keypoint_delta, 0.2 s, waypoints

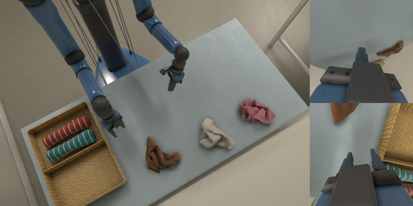R -242 1200 248, 18 93 -32, -60 -15 -78, 54. L 36 1229 487, -23 85 -47, 33 -39 -86, 0. Base. Camera 1318, -4 95 31, 100 4 0

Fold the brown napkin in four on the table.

R542517507514492486499498499 L500500500502498496499502504 B500500500
